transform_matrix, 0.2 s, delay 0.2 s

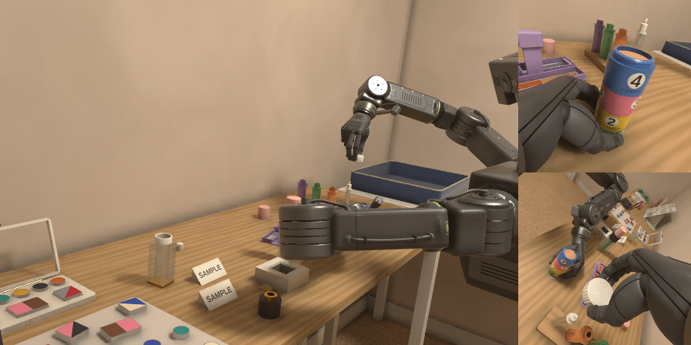R 502 -90 213, 1 0 -100, -17 99 0, 34, tips 13 17 104, 20 64 105, 5 63 105, -9 35 47, -18 35 43. L 419 1 18, -10 -78 -61, -99 14 -1, 35, tips 14 -15 105, 21 -62 106, 6 -63 105, -8 -35 47, -18 -35 43. Base. Camera -162 1094 432, 63 -75 -21, -75 -66 10
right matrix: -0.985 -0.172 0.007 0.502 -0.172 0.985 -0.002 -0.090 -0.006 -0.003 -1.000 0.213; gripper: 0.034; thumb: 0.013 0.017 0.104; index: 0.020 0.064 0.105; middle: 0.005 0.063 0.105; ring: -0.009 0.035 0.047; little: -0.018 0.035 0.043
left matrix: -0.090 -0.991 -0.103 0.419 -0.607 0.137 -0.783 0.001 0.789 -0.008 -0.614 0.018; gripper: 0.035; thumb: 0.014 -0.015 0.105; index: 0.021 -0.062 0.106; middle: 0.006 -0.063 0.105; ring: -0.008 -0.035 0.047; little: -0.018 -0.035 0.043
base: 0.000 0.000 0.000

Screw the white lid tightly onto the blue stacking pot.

right matrix: -0.860 -0.511 -0.003 0.432 -0.511 0.860 0.000 -0.014 0.002 0.002 -1.000 0.190; gripper: 0.019; thumb: 0.016 0.049 0.093; index: 0.018 0.045 0.100; middle: 0.005 0.046 0.099
left matrix: -0.089 -0.991 -0.103 0.419 -0.609 0.136 -0.782 0.001 0.789 -0.007 -0.615 0.016; gripper: 0.020; thumb: 0.015 -0.049 0.092; index: 0.018 -0.044 0.101; middle: 0.005 -0.045 0.099; ring: -0.009 -0.036 0.047
